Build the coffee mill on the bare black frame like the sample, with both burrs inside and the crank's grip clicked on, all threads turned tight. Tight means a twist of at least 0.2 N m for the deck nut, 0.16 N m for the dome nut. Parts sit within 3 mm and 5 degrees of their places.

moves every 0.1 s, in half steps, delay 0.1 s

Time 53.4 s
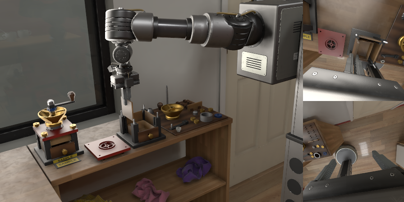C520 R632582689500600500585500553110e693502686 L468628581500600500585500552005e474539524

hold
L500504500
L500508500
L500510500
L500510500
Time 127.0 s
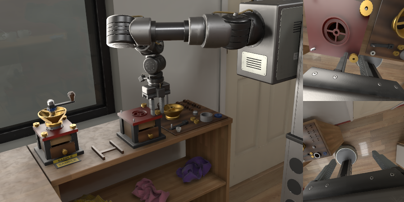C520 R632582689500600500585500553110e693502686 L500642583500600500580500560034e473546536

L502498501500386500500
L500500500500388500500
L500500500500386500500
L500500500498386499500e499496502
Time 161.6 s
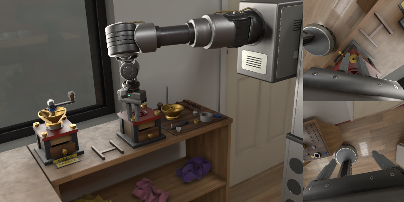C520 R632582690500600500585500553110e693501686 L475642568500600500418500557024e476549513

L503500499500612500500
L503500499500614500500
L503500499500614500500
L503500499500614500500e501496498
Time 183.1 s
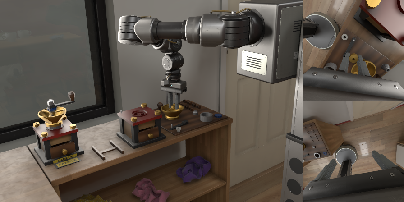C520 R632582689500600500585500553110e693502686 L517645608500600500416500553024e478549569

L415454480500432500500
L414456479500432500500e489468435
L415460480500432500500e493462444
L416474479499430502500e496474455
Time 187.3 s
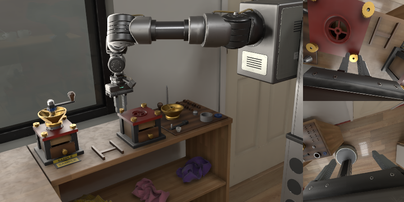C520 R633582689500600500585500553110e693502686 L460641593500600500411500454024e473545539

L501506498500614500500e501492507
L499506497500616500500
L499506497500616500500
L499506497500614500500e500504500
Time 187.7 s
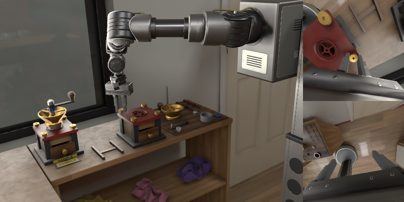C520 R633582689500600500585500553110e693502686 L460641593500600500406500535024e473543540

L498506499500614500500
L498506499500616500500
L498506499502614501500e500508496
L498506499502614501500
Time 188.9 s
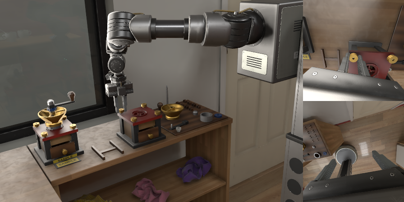C520 R633582689500600500585500553110e693502686 L460641593500600500596500528024e473543540

L500504500500616500500
L500504500500616500500
L500504500502614501500e500502500
L500504500502614501500
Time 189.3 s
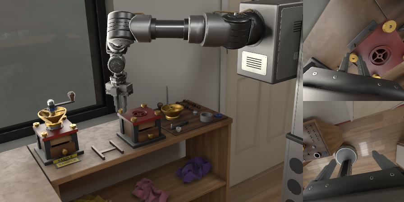C520 R632582689500600500585500553110e693502686 L460641593500600500585500447024e473543541

L500506500500606500510
L500506500500568500500
L500504500500526500500
L498502499
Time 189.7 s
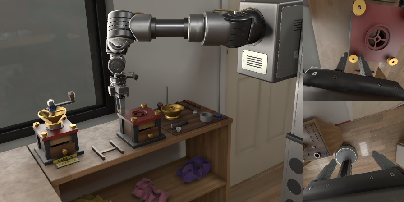C520 R632582689500600500585500553110e693502686 L460642593500600500540500408034e473543541

hold
hold
hold
hold
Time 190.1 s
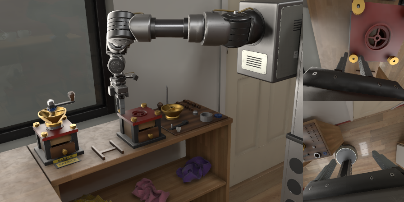C520 R632582689500600500585500553110e693502686 L460642592500600500539500408034e473543541

hold
L500500500500454500500
L500500500500408500500
L500500500500390500500
L501500498500386500500
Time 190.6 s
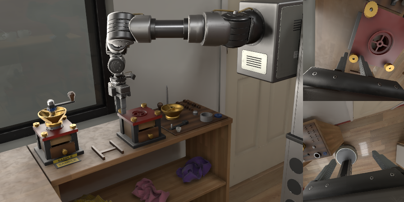C520 R632582689500600500585500553110e693502686 L460642593500600500566500425034e473544540

L500498500500386500500
L500500500500388500500
L500500500500386500500e502508496
L501500498500386500500
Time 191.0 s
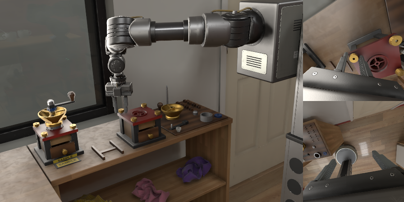C520 R632582689500600500585500553110e693502686 L460642593500600500600500499034e473547539

L502498501500386500500
L500500500500388500500
L500500500500388500500e498508499
L500500500500388500500
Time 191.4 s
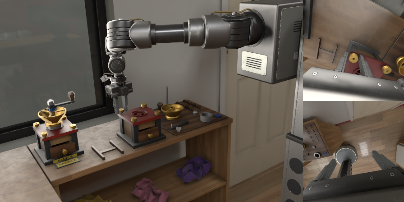C520 R632582689500600500585500553110e693502686 L460642593500600500568500574034e473550538

L500500500500386500500
L501500498500386500500
L500500500500386500500e498496504
L500500500501386498500
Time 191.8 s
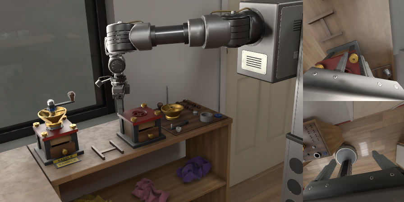C520 R632582689500600500585500553110e693502686 L460642592500600500491500600034e473552537

L502498501501386498500e496498503
L501500498498388499500
L500500500500388500500e499496502
L500500500500386500500
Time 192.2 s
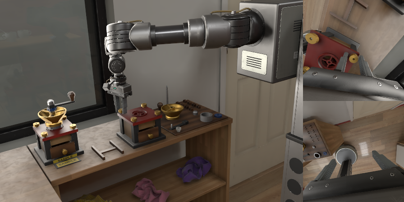C520 R632582689500600500585500553110e693502686 L460642593500600500420500561034e473551538

L500498500500388500500
L501500498500386500500e497502501
L500500500500386500500e498492504
L502500501501394498500
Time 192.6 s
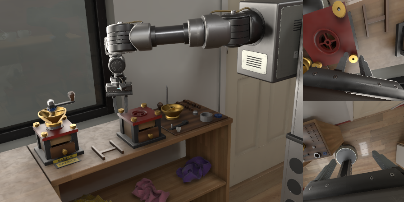C520 R632582689500600500585500553110e693502686 L460642592500600500402500482034e473551537

L500500500501434498500
L498500499500474500500
L500500500
L502500501500500500466
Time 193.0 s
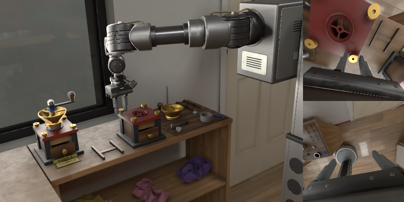C520 R632582689500600500585500553110e693502686 L460642592500600500423500436034e473551537

hold
hold
hold
hold
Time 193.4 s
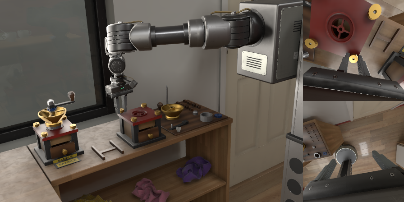C520 R632582689500600500585500553110e693502686 L460642593500600500423500436025e473551538

hold
L498500499500548500500e501488503
L498500499500594500500
L498500499500612500500
L498500499500612500500
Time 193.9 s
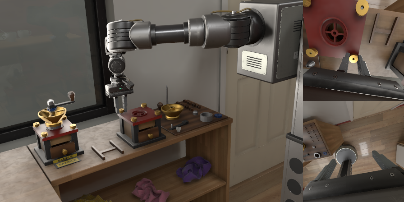C520 R633582689500600500585500553110e693502686 L460642593500600500407500464024e473550538

L500500500500614500500
L500500500502614501500e499484502
L500500500502614501500
L500500500499614502500
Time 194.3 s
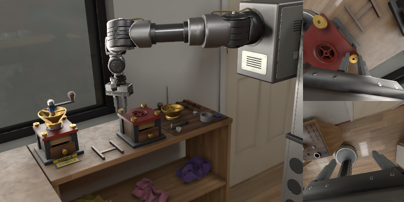C520 R632582689500600500585500553110e693502686 L460642593500600500411500545024e473548539

L500500500499614502500
L500500500502614501500
L500500500502614501500e500486500
L501500498502614501500
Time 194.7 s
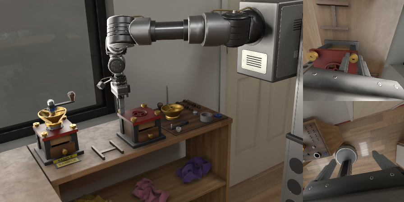C520 R632582689500600500585500553110e693502686 L460642593500600500473500596024e473546540

L501500498500612500500
L501500498500612500500
L500500500500614500500
L500500500500614500500
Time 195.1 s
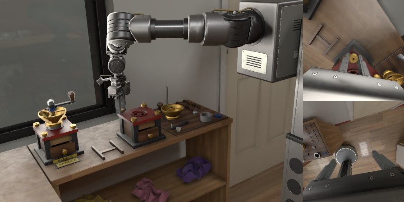C520 R632582690500600500585500553110e693502686 L460642593500600500554500584024e473544541

L500500500502614501500e499506493
L501500498502614501500
L501500498500612500500
L501500498500612500500e500502500
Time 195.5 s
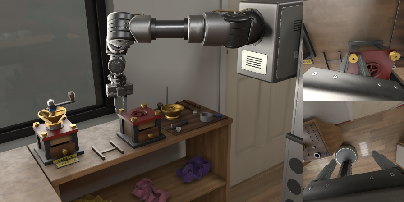C520 R632582689500600500585500553110e693502686 L460642593500600500599500517024e473544540

L500500500500612500500
L498500499500614500500
L498500499500614500500
L498500499500606500510
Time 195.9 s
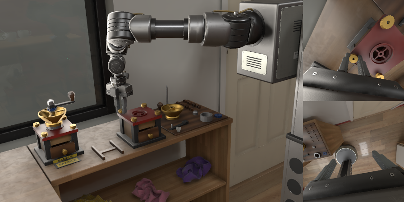C520 R632582689500600500585500553110e693502686 L460642593500600500579500438024e473543541

L498500499502566501500
L498500499502526501500
L501500498
hold
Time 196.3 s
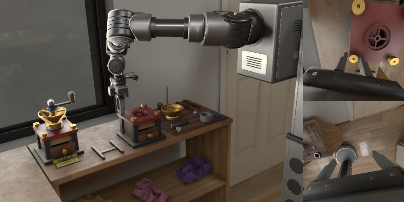C520 R632582689500600500585500553110e693502686 L460642593500600500539500408034e473542541

hold
hold
L500500500500454500500
L500500500498406499500
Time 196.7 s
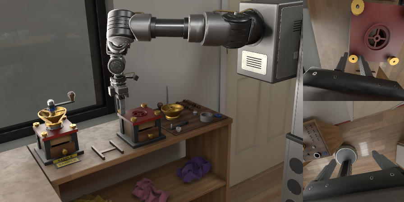C520 R632582689500600500585500553110e693502686 L460642592500600500539500408034e473542541

L500500500498386499500
L500500500500388500500
L500498500500386500500e501506498
L500500500500386500500
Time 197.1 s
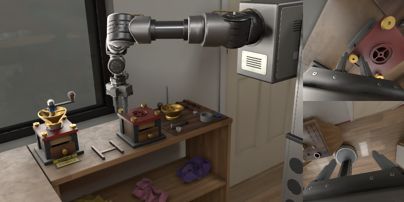C520 R632582689500600500585500553110e693502686 L460642593500600500591500458034e473545540

L500498500500386500500
L501500498500386500500
L501500498500388500500
L500500500500388500500
